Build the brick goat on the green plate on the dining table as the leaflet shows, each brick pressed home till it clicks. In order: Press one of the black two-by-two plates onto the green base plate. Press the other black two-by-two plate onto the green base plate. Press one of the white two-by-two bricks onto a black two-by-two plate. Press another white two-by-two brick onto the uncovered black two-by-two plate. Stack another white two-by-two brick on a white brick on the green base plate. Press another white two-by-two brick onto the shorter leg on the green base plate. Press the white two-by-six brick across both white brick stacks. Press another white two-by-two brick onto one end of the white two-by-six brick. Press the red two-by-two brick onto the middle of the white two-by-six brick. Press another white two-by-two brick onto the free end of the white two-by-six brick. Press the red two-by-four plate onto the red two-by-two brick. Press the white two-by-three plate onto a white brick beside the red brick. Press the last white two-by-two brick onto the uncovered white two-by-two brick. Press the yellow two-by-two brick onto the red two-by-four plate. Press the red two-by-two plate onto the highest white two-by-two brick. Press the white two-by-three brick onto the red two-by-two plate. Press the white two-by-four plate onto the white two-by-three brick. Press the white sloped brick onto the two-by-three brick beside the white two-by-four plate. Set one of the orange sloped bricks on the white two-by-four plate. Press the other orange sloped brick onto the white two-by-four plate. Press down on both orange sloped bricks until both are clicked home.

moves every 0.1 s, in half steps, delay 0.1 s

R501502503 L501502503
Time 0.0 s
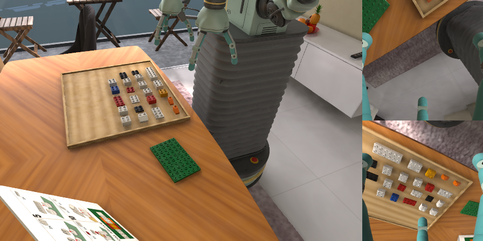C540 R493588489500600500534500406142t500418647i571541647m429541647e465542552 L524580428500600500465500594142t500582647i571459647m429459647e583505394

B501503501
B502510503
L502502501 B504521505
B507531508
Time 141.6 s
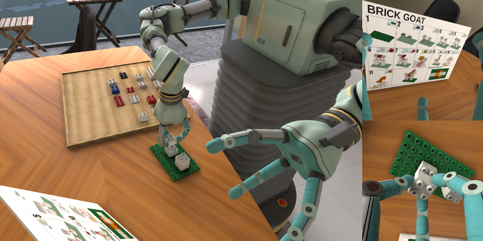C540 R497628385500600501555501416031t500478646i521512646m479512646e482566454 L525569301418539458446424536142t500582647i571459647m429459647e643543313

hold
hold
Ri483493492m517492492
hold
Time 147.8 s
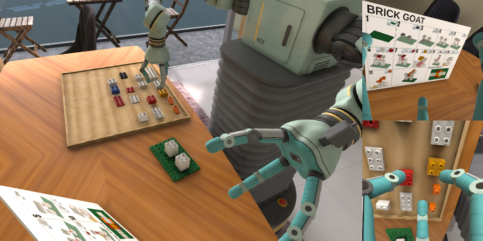C540 R480624467499600500600501499055t500464646i531518647m469517646e481554536 L525569301418539459446424536142t500582647i571459647m429459647e643544314

R471504649500452500500
R473504645502458501500
R475508631502464501500
R478514612502472501500
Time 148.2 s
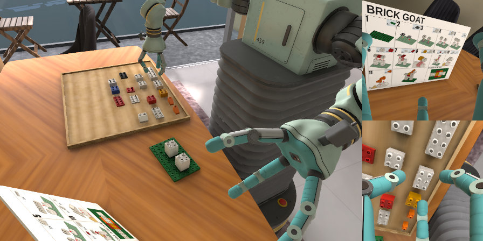C540 R475625490500600499597501526055t500464646i531518647m469517646e495553557 L525569301418539458446424536142t500582647i571459647m429459647e643544313

R485518587502480501500
R489524561
R495522537502494501500
R498516519
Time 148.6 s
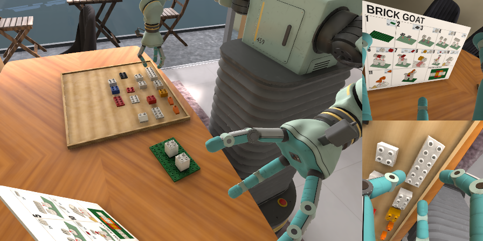C540 R472626505500600500593500538055t500464646i531518647m469517646e505554567 L525569301418539458446424536142t500582647i571459647m429459647e643543313

hold
R501504503
hold
hold
hold
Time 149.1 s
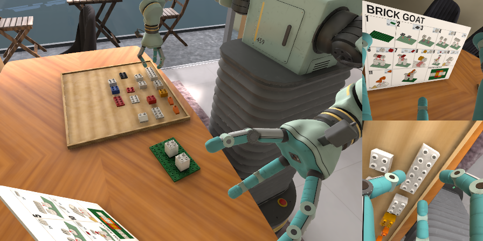C540 R472629508499600500592500539055t500464646i531518647m469517646e506555568 L525569301418539458446424536142t500582647i571459647m429459647e643543313

hold
R502502496
hold
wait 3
R502520501498500499500
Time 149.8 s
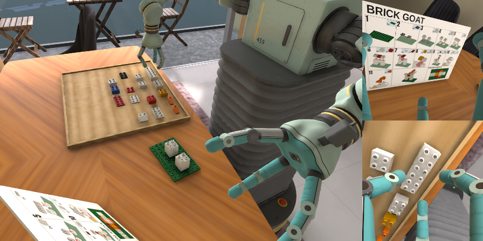C540 R472629508499600500592500539055t500464646i531518647m469517646e506555567 L525569301418539458446424536142t500582647i571459647m429459647e643543313

R502538501
R502552501
R500554500
R500546500
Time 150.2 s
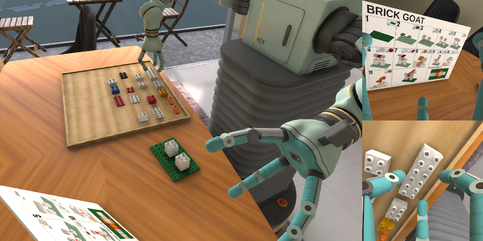C540 R472633508500600500592500539055t500464646i531518647m469517646e505555567 L525569301418539458446424536142t500582647i571459647m429459647e643543313

R502536501
hold
hold
hold
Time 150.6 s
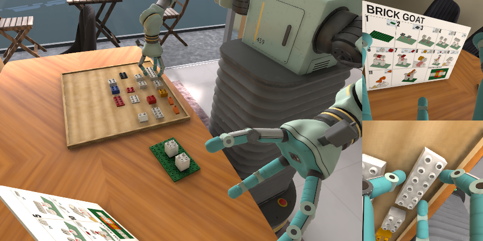C540 R472639508500600500592500539055t500464646i531518647m469517646e504557566 L525569301418539458446424536142t500582647i571459647m429459647e643543313

hold
Rt500504500i496498500m503499500
Rt500505500m504498500
Ri495498500
Rt500505500i496497500m504498500
Rt500505500i496497500m504498500
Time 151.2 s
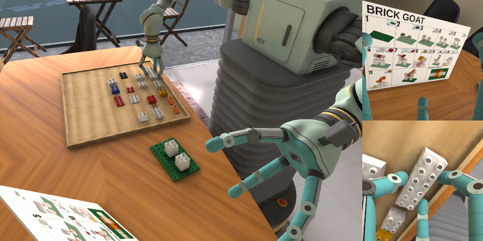C540 R472639508500600500592500539047t500469646i527516647m472516646e504557566 L525569301418539458446424536142t500582647i571459647m429459647e643543313

Rt500499500i496497500
Rt500499500i500500499m504497500
Rm504497500
Ri501500500m504497500
Rm504497500
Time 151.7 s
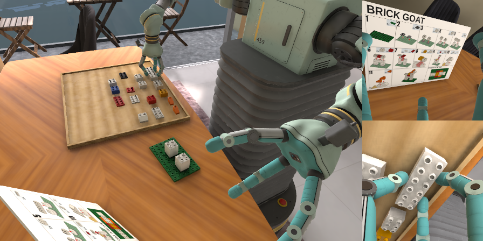C540 R472639508500600500592500539043t500468647i525515646m476514647e504557566 L525569301418539458446424536142t500582647i571459647m429459647e643543313

Rm505497500
Rm505496500
Rt500502499i498499499m502498499
Rt500508498i492495497m507495496
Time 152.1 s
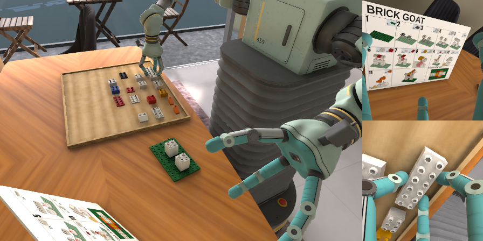C540 R472639508500600500592500539041t500468647i526515647m479513648e504557566 L525569301418539458446424536142t500582647i571459647m429459647e643543313

Rt500513496i486492494m513491493
Rt500515495i484491493m516489491
Ri489493495m513488492
Rt500516494i493492497m508489495
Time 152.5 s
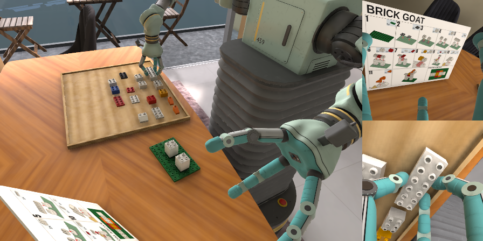C540 R472639508500600500592500539029t500469647i515512643m487512644e504557566 L525569301418539458446424536142t500582647i571459647m429459647e643543313

Ri498492499m504488497
Rt500515495
Ri499491498m504487496
hold
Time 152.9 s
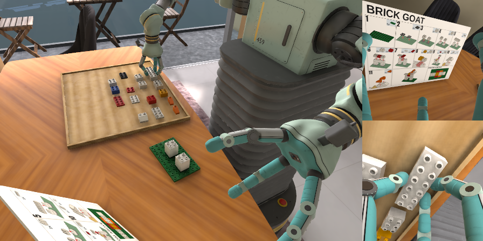C540 R472639508500600500592500539028t500469647i514512644m487512645e504557566 L525569301418539458446424536142t500582647i571459647m429459647e643543313

Ri499490497m503486495
R502492501
R502474501t500516494i500491498m502486496
R504454485
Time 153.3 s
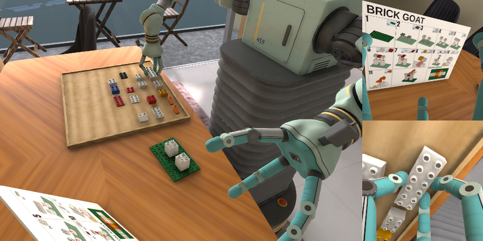C540 R472639508500600500592500539028t500468647i515511644m487511644e504557566 L525569301418539458446424536142t500582647i571459647m429459647e643543313

R511440459t500517494i501491499m501486497
R522444424500498500500e457480464
R529458393500496500500i502490499e431480438
R534476369500496500500e414482411
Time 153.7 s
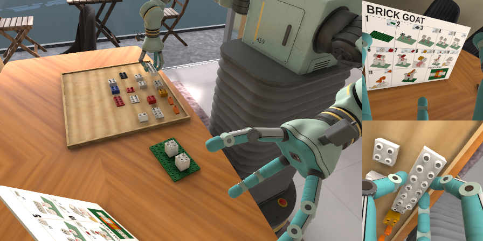C540 R474630501500600500592500539028t500468647i515510644m487510645e502555564 L525569301418539458446424536142t500582647i571459647m429459647e643543313

R539486358500494500500e405490392
R541490354499494502500e408492380
R541490354497494501500e414496372
R541492354497494501500e421494364
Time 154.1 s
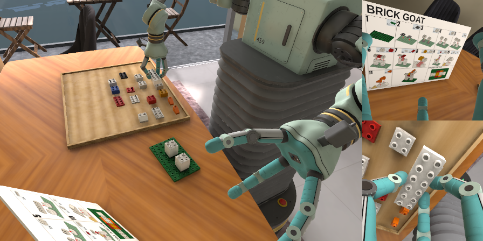C540 R479627478499600500591501542028t500468647i515510644m487510645e488553549 L525569301418539458446424536142t500582647i571459647m429459647e643543313

R541492354497494501500
R541492354498494504500
R541492354498492504500
R541492354
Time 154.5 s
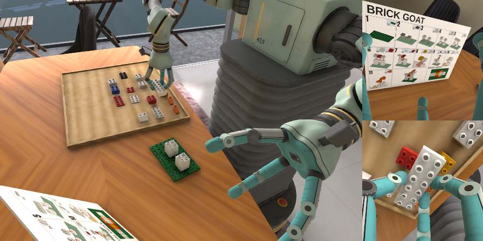C540 R485626454498600499589502545028t500468647i515510644m487510645e476553526 L525569301418539458446424536142t500582647i571459647m429459647e643543313

R541492354497492501500
R541492354497492501500
R541492354497492503500
R541492354497494503500
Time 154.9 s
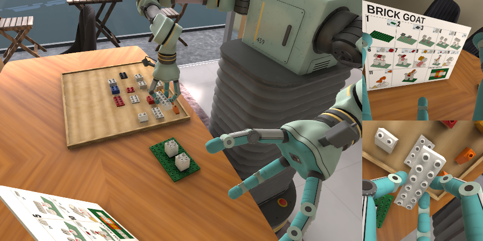C540 R491624431497600499587503549028t500468647i515510644m487510645e471554500 L525569301418539458446424536142t500582647i571459647m429459647e643543313

R540492356497494503500t500518493i502491498m500487496
R540492356497494501500
R540492356497494501500
R538492360497494501500
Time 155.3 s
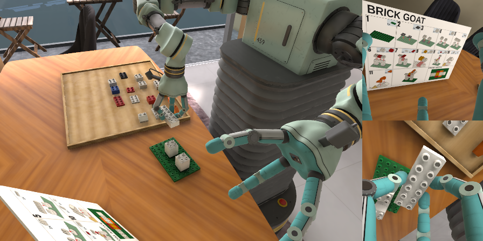C540 R497623407496600498585505552029t500468647i516510644m487510645e473554476 L525569301418539458446424536142t500582647i571459647m429459647e643543313

R535494367
R533502383
R528512405497498501500
R519522434
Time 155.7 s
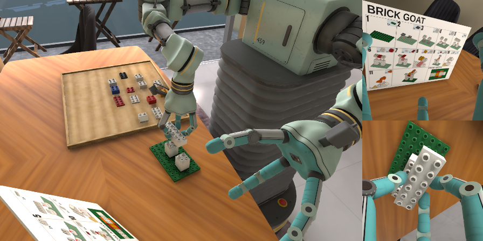C540 R503622386496600497584505554029t500468647i516510644m487510644e480554455 L525569301418539458446424536142t500582647i571459647m429459647e643543313

R510528461
R504524485
R502516496
hold
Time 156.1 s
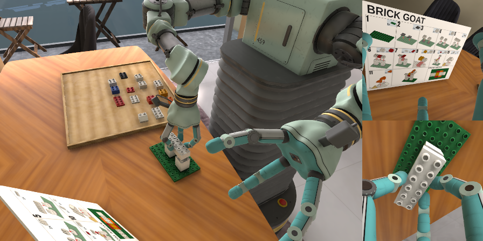C540 R505626379496600497584506554029t500468647i516510644m487510644e485557447 L525569301418539458446424536142t500582647i571459647m429459647e643543313

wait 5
R500500504
hold
hold
hold
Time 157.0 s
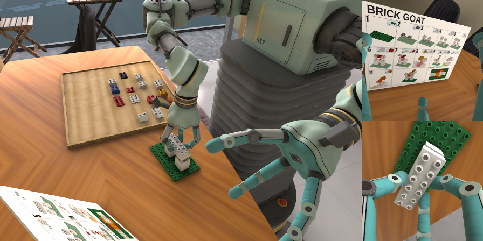C540 R505626379495600496584506554029t500468647i516510644m487510644e485557447 L525569301418539458446424536142t500582647i571459647m429459647e643543313

R505508504503500503500
R507512503504502506500
R507514503
R504512502
R498508504
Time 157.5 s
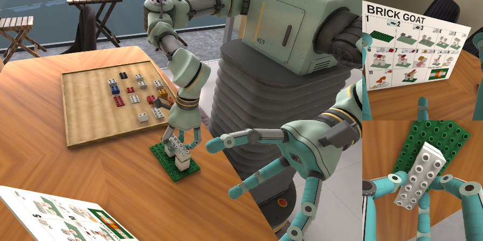C540 R505627379493600498584507554029t500468647i516510644m487510644e486557446 L525569301418539458446424536142t500582647i571459647m429459647e643543313

R496506505
R499504506
R504504506
R505504504
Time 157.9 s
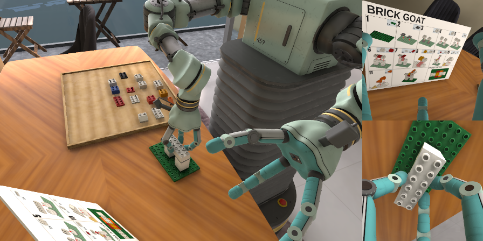C540 R505628379493600498584507554029t500468647i516510644m487510644e486558446 L525569301418539458446424536142t500582647i571459647m429459647e643543313

R502506501
R502504501
R502502501
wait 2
R501512503t500530486i492485494m509482492
R501522503t500538479i483481486m518477484
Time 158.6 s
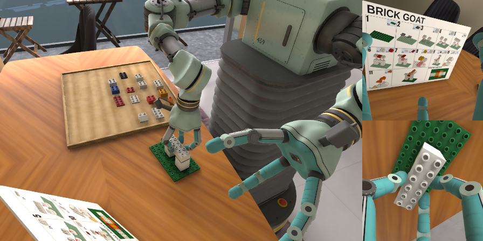C540 R505628379493600498584507553029t500468647i516510644m487510644e486558445 L525569301418539458446424536142t500582647i571459647m429459647e643543313

R501530503t500538478i483480485m518477483
R501534503t500534483i484479486m517476484
R503534503m515475484
R503528503503498499500t500531486i476483481m525481478
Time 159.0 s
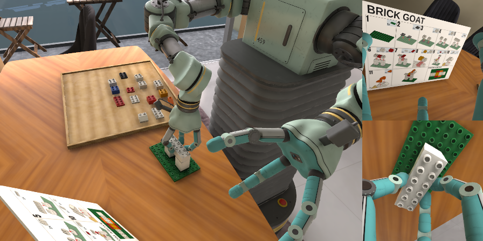C540 R505630379492600497584508553026t500470645i514511643m489511644e486559445 L525569301418539458446424536142t500582647i571459647m429459647e643543313

R500522504
R502512505
R502502505i483483485m517481483
R504496506
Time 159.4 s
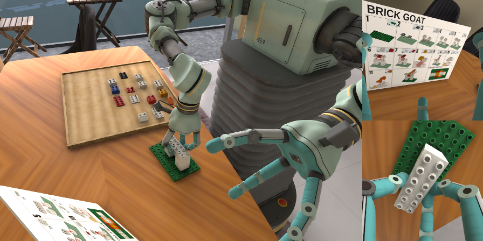C540 R505631379492600498584508554021t500470645i507512641m496512640e486559445 L525569301418539458446424536142t500582647i571459647m429459647e643543313

hold
hold
R501498503
hold
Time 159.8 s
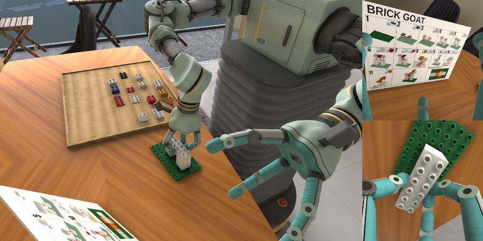C540 R505630379492600498584507554022t500471645i507512641m496513641e486559445 L525569301418539458446424536142t500582647i571459647m429459647e643543313

hold
hold
Rt500523491i485487489m515487488
Rt500508498i495495497m505494497
R501502503t500499500i501500500m499500500
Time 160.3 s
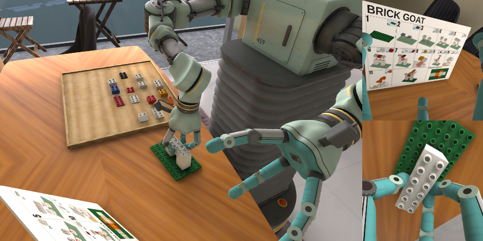C540 R505630379493600499584507554022t500471645i507513641m496513641e486559445 L525569301418539458446424536142t500582647i571459647m429459647e643543313

Rt500497500i502501500m498500500
Rt500497500i502501500m497501500
Rt500496500i503502500m497501500
Rt500491500i516505503m481507503
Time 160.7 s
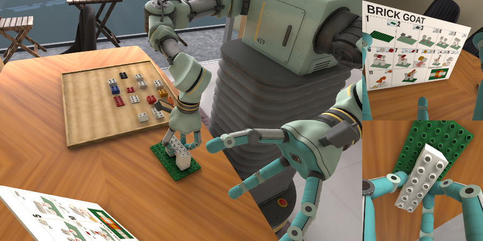C540 R505630379493600499584507554027t500467646i510514642m494514641e486559445 L525569301418539458446424536142t500582647i571459647m429459647e643543313

Rt500493500i518504504m478505504
Rt500497501i516503504m481503504
Rt500503501i510501503m489500503
hold
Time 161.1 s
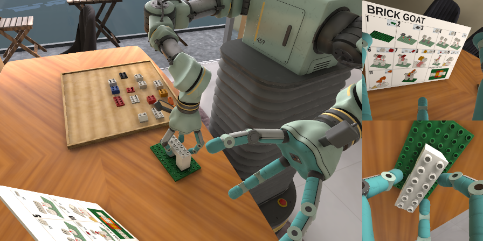C540 R505630379493600499584507554053t500461646i527518646m473518645e486559445 L525569301418539458446424536142t500582647i571459647m429459647e643543313

Rm497500500
R501502503i502500500m498500500
hold
R501500503
R501482503
R499460506
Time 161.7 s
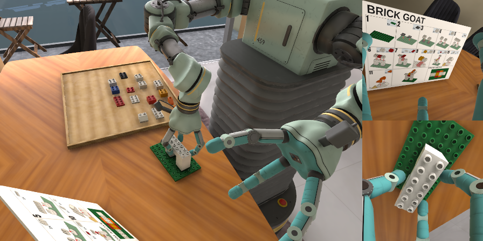C540 R505630379493600499584507554056t500464647i531518647m469518646e486559445 L525569301418539458446424536142t500582647i571459647m429459647e643543313

R491440527500494500500
R480434552500486500500
R465452587501474498500
R452474617501464498500
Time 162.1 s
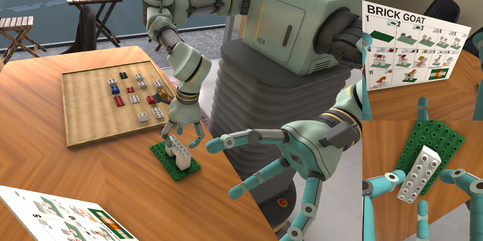C540 R504622382493600498582507556056t500464647i531518647m469518647e484553448 L525569301418539459446424536142t500582647i571459647m429459647e643543313

R446496636502454496500
R443506643502448496500
R443510643502442496500
R443510643503440497500
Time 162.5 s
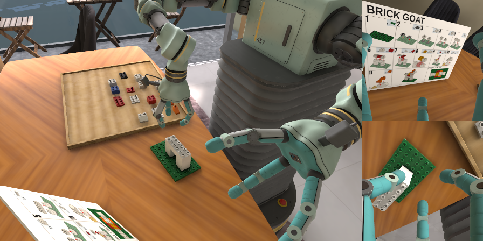C540 R496619401494600497568506573056t500464647i531518647m469518647e475549468 L525569301418539459446424536142t500582647i571459647m429459647e643543313

R443510643503436497500
R443510643503434497500
R443512643503434497500
R443512643503434497500
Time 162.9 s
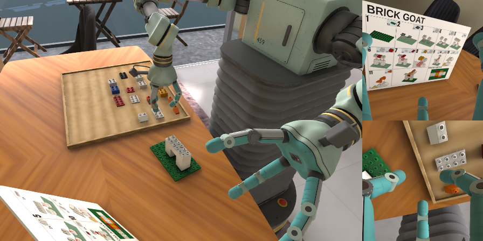C540 R486621424497600497539504592056t500464647i531518647m469518647e471546492 L525569301418539459446424536142t500582647i571459647m429459647e643544314

R443512643503434499500
R445512644503434499500
R443512643504438500500
R444512641504442500500
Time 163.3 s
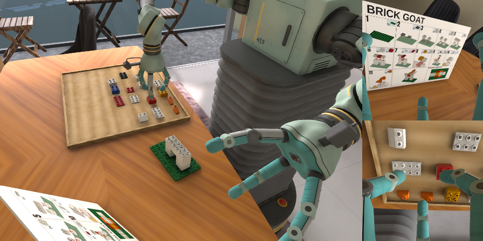C540 R477622446499600498503502600056t500464647i531518647m469518647e474544515 L525569301418539459446424536142t500582647i571459647m429459647e643544313

R445510638504448500500
R449512630503454499500
R455514616503462499500
R463520597502472501500e535502565
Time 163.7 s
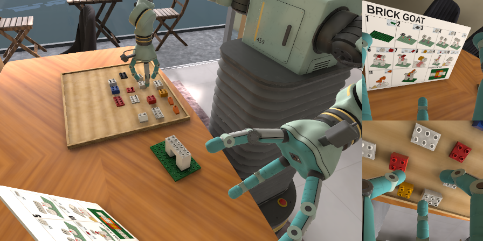C540 R468624469500600499473501596056t500464647i531518647m469518647e480544535 L525569301418539458446424536142t500582647i571459647m429459647e643544314

R473524569502482501500e524500541
R483528545502490501500
R492522523
R497512512
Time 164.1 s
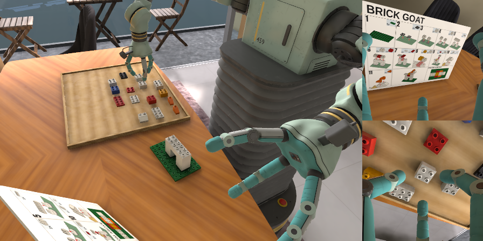C540 R463627482500600500461500592056t500464647i531518647m469518647e485545544 L525569301418539458446424536142t500582647i571459647m429459647e643544313

hold
hold
hold
hold
hold
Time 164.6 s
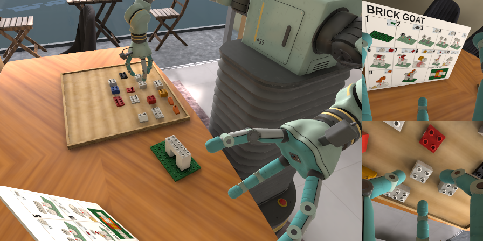C540 R462629483500600500461500592056t500464647i531518647m469518647e486545544 L525569301418539458446424536142t500582647i571459647m429459647e643544313

hold
R503502497
hold
hold
R500502500
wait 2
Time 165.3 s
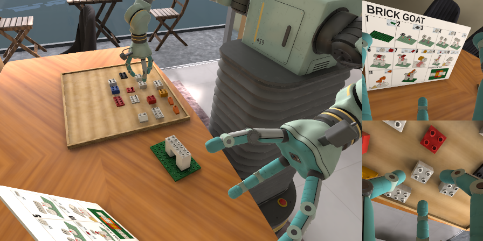C540 R462629482500600500461500592056t500464647i531518647m469518647e485545544 L525569301418539458446424536142t500582647i571459647m429459647e643544314

hold
R502510501t500505500i496497500m504497500
R502520501498500499500
R502532501t500505500i496498500
R502538501t500508498i490495497m510495497
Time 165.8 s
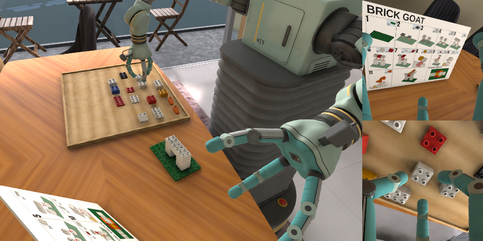C540 R462630482500600500461500592048t500468647i528516647m472516647e485546544 L525569301418539458446424536142t500582647i571459647m429459647e643544314

R502542501t500501500i499500500m501500500
R502542501
R502536501
R502530501
